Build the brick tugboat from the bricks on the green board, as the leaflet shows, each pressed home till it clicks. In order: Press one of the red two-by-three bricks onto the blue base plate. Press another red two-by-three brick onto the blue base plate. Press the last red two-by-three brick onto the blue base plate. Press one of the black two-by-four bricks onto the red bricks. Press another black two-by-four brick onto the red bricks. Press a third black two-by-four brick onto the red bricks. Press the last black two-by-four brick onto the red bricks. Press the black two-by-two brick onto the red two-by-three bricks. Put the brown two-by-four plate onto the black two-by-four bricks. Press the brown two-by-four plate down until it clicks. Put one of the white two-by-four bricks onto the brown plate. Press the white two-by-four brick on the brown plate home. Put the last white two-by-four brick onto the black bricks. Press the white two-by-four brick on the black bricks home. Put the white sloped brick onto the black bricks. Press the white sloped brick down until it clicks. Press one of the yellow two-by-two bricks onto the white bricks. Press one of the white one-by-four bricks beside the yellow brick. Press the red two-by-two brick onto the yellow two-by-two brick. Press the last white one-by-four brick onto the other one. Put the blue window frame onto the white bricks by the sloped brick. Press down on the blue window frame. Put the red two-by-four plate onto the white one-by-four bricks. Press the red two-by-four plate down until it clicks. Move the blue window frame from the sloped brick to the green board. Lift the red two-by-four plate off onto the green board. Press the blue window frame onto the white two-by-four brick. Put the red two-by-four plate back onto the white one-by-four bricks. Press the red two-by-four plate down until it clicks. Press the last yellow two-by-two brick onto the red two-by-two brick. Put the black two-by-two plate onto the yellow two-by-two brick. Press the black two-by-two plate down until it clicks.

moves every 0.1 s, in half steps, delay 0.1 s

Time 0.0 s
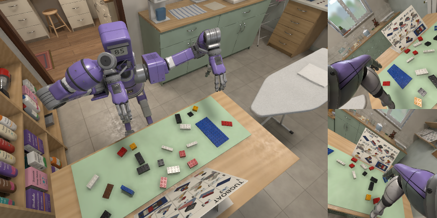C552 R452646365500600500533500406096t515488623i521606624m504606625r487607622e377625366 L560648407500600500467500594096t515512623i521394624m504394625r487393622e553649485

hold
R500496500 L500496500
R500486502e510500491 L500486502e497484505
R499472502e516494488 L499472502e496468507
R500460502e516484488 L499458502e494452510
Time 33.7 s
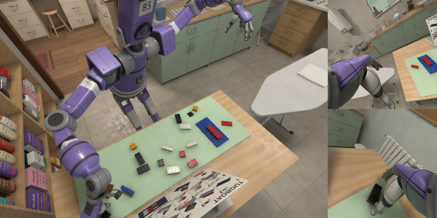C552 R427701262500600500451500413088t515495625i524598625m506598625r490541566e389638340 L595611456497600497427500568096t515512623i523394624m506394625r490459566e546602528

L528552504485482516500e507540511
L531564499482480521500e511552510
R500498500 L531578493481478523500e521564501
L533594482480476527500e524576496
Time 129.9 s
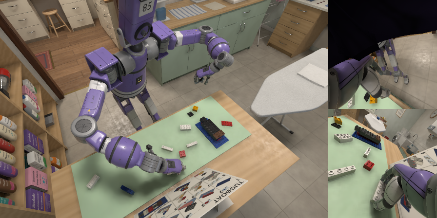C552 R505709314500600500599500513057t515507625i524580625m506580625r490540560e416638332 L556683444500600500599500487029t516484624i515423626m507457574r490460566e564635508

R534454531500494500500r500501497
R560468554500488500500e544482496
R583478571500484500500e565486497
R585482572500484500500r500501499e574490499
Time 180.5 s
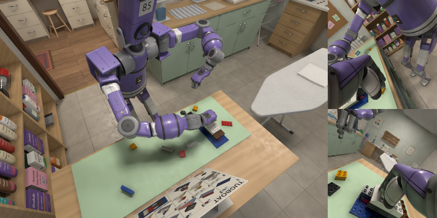C552 R559697379524594522581468549000t521544580i517548625m506544575r490540567e456655344 L546683435500600500585500553000t520459600i516438628m505457589r490460566e560630517

Ri500501500 Lt496547514i506465496m501448527
Lt499526501i503484497m501465508
Lt500511498i503489497m501483500
Ri499503501 Lt500504499
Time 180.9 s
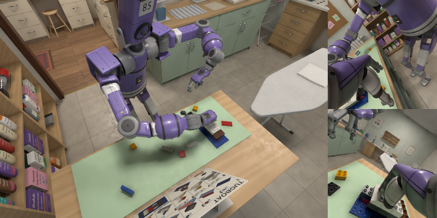C552 R559698379524594522581468549000t521544580i517547624m506544575r490540567e456655344 L546683435500600500585500553093t515509624i522400626m506401626r490460566e560630517

Ri499502501 Lt500503499
Ri499503501
hold
R500500500 Lt500490501i500505501m500506500
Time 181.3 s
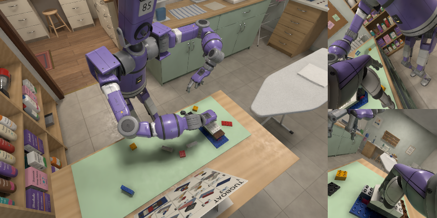C552 R559697379524594522581468549000t521544580i517548625m506544575r490540567e456655344 L546683435500600500585500553096t515512623i524394624m506394625r490460566e560630517

R500490500 Lt500485501i500511501m500511500
R498478499 L495496495t500484501i500512501m500513500
R492462494500502500500 L484488485t500486500i500512500m500512500
R477462481499506502500i500499500 L466488469t500493500i500511500m500512500
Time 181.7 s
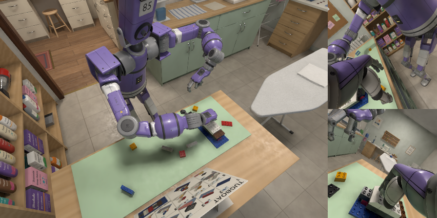C552 R558694379524595522581468549000t521544580i517550625m506544575r490540567e455653343 L545682434500600500585500553071t516494624i523408626m506408625r490460566e560630516

R451470460497510503500e447468469 L443500450t500497500i500499500m500502500
R429486443497514505500i500499500e424470465 L427512435t500490500i500502500m500504500r500500499
R420490433496516507500i500499500 L419516429500498500500t499498500m500502500
R416492434496518507500 L419516427m500505500
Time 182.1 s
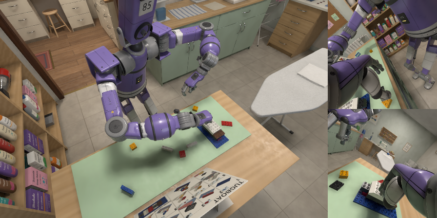C552 R545689368523596517587472542000t521544580i517548625m506544575r490540567e442647336 L531683421500600501584500554057t515486624i523413626m506414625r490460566e566630503

R419490435496518507500 L419518429t500503500i500504500
R416492434496518507500 L417518427498498500500t500497500i500501500e520504394
R418492433496516509500 L417518427t501488499i500505500m500504499r500500498e513500390
R418490431496518509500 L419516427498498500500t500500501i501500500m500501500r500500501
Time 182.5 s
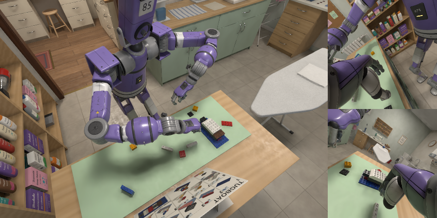C552 R528687354520597511592477531000t521544580i517548624m506544575r490540567e424643333 L514686407500600501584500555052t515484624i523416626m506418625r490460565e570631482

R418490433498518509500 L421518428t500504500i500502500
R419492435498516509500e425478505 L421518428498498500500m500498501
R418492433496516507500e426476509 L419518427i500501500
R418490431496518507500e429476513 L419518427500498500500
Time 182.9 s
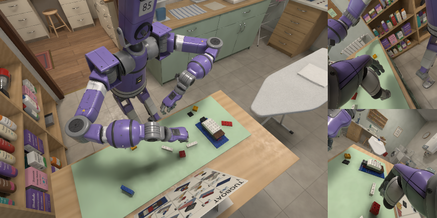C552 R512685340516598507597483520000t521544580i517548624m506544575r490540567e407639334 L498690392500600501583500555055t515488624i524418626m506418625r490460566e568633458

R418492433498518509500e432480516 L419518427
R416492432498518509500e437482519 L418518425498498500500
R420492433498516509500e443482520 L421516428
R420492433498516509500 L421518428498498499500
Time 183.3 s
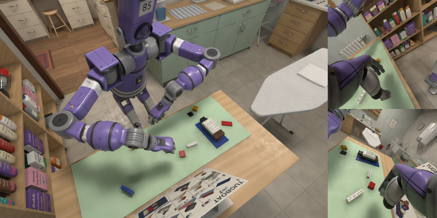C552 R495684326511599503599489508000t521544580i517548624m506544575r490540567e394635338 L481693377500600501583500556055t515488624i524418626m506418626r490460566e559636436

R418490433498518509500 L421518428e434512413
R418490433498518509500 L421518426498496500500e427510419
R418490433498518509500 L421518426e423516428
R421492435498516509500 L421516428e417542437
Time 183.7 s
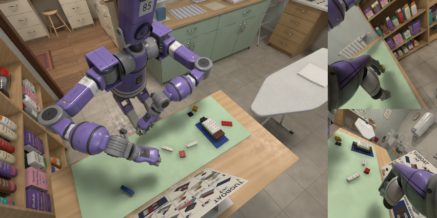C552 R478682312506600501600494495000t521544580i517548624m506544575r490540567e384632342 L465697362500600501582500558055t515488624i524418626m506418626r490460566e544639419

R425492436498516509500 L426516429e416564450
R436498447500514508500 L436516439e423554461
R454508462499510506500 L452512454498498499500
R474514477 L470506470
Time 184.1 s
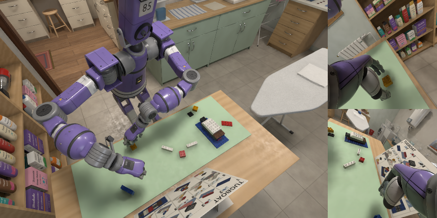C552 R464681301501600500599499486000t521544580i517548624m506544575r490540567e380631345 L451700350500600501582500558055t515488624i524418626m506417626r490460566e528648410

R489512490500502502500 L488504484
L499502494
hold
hold
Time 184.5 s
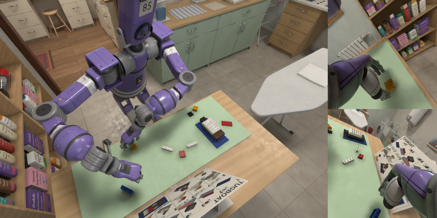C552 R463683300500600500599500485000t521544580i517548624m506544575r490540567e380631345 L449700348500600500581500558055t515488624i524418626m506417626r490460566e526648409

hold
L500520500t500495500i500505500m500505500e495524505
L500540498500498500500e488544511
L498552499t500495500i500505500m500505500e486546511
L498546500t500496500i500506500m500506500
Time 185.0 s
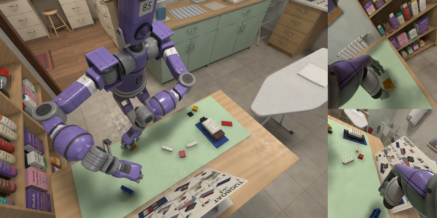C552 R463683300500600500599500485000t521544580i517548624m506544575r490540567e380631345 L449705348500600500581500559047t515484624i524422626m506422626r490460566e524655411

L500530500t500496500m500506500
L500510500500500500500i500506500m500506500
Lt500496500i500506500m500506500
Li500506500m500506500
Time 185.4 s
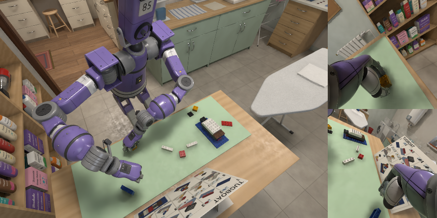C552 R463683300500600500599500485000t521544580i517548624m506544575r490540567e380631345 L449710348500600500581500559036t515480624i524429626m506429626r490460566e523657411

Lt500496500i500506500m500506500
Lt500496500i500506500m500506500
Lt500501500i500504500m500501500
Lt501489498i499505498m500505497r500500499
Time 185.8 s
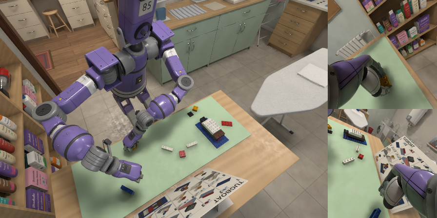C552 R463683300500600500599500485000t521544580i517548624m506544575r490540567e380631345 L449710348500600500581500559028t515479625i524435626m506435626r490460566e523657411

Lt502477494i498509496m500510495r500500497
Lt503468490i498513495m499513494
Lr500500497
Li498515495m499514494r500500497
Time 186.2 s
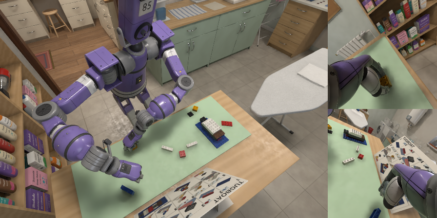C552 R463683300500600500599500485000t521544580i517548624m506544575r490540567e380631345 L449710348500600500581500559026t515476624i524435625m506436625r490460564e523657411

hold
Lr500500497
L502496500
L504476501r500499497
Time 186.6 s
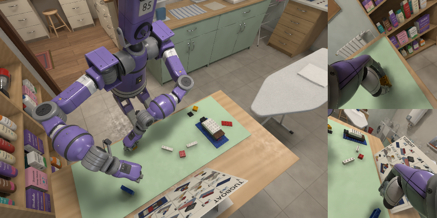C552 R463683300500600500599500485000t521544580i517548624m506544575r490540567e380631345 L449710348500600500581500559025t515476624i523435625m506436625r490460560e524657411

L513456501
L547456505
L583470513500502500500m500514495r500499498
L607480516
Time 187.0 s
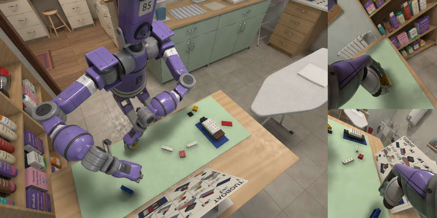C552 R463683300500600500599500485000t521544580i517548624m506544575r490540567e380631345 L455703349500600500581500559025t515476624i523435625m506436625r490459558e531653414

L613482518502504501500
L611484517e567486548
L611486517e563484549
L611486517500502500500
